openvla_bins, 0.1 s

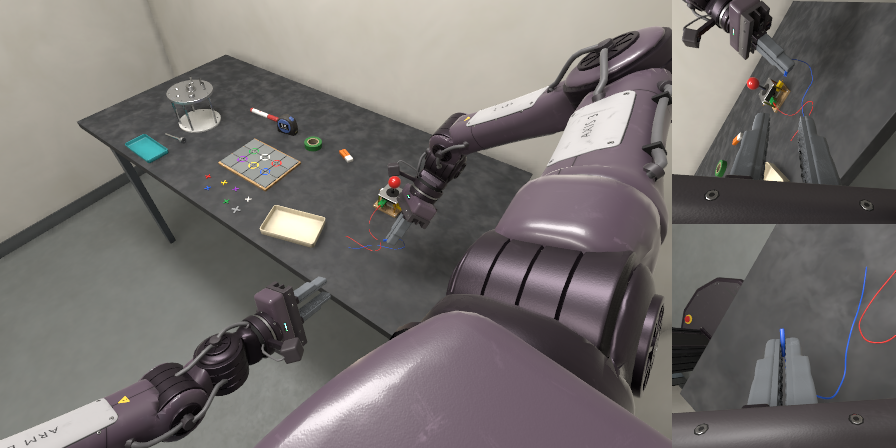R 131 34 788, -46 79 41, -5 -49 87, 3. L -28 122 624, 65 -37 66, 20 92 33, 22. Camera 736, 0 -65 -76

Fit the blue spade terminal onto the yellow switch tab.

136 124 137 134 137 136 0 128 128 128 128 128 128 50
